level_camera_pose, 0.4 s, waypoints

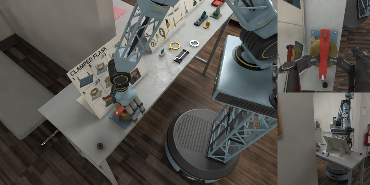R -66 843 491, 3 100 3, 78 -1 -62, 18, tips 0 -22 156, 30 95 177, 0 19 160, -30 95 176. Base. Camera 924, 0 83 56, 100 0 0
R484711373503600503578499438018t500500500i500500500m500500500r500500500 B500500500

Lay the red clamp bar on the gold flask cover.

R484711373504600502578498438036t500489500i500515491m500510500r500515492 B501500500
